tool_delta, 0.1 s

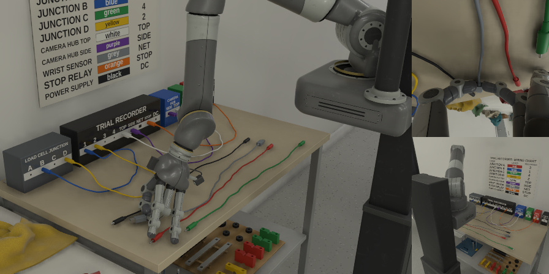R -128 748 1201, -43 86 -27, 42 -7 -90, 9, tips 0 -19 159, 30 116 165, 0 13 160, -30 108 170. Base. Camera 761, 1 40 92, 100 -3 0

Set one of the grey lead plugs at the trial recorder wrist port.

R495499491501500499491t500509495i500492506m500486492r500492505 B500500500
